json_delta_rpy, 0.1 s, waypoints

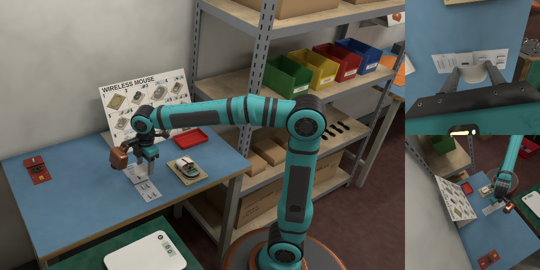R 635 166 877, 1 0 -100, -95 30 -1, 59. Camera -23 1037 1829, 36 -73 -58, -87 -49 8

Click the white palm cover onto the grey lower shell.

{"arm": {"position": {"x": -69.1, "y": -82.1, "z": 0.0}, "rotation": {"roll": -0.4, "pitch": 0.2, "yaw": 47.2}, "grip": 0.48}}
